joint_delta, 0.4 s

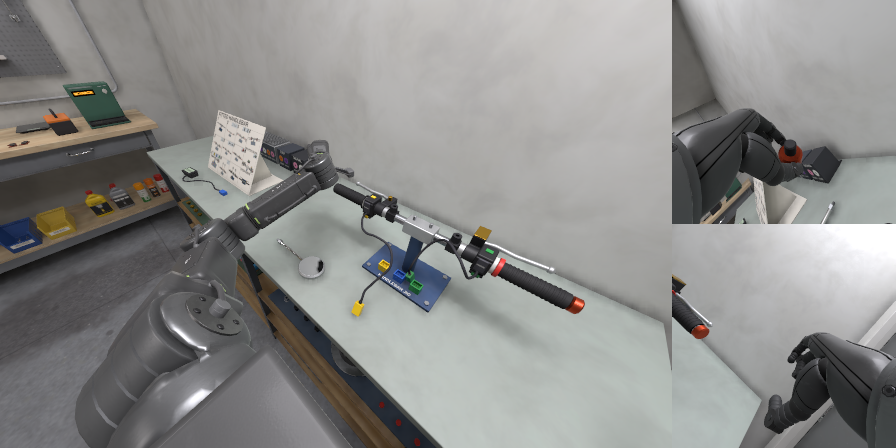R joints 19 102 -28 136 3 -25 95, 491 -290 241, 62 16 -77, 74 19 64, 31, tips 12 9 91, 13 69 91, 5 36 62, -8 34 55, -18 32 50. L joints 32 61 -17 96 -8 -68 67, 592 571 245, 48 55 -69, -44 -53 -73, 15, tips 16 -20 105, 14 -56 105, 5 -37 53, -9 -36 47, -18 -35 43. Torso joints 731. Base. Head 43 40. Camera 115 59 551, 56 53 -64, 69 -73 0

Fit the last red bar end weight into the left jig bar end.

R500500500500500500500499t500500500i500500500m500500500l500500500 L415530449542365553503486t501472490i504527488m500500500r500501500l501501501 B500500500
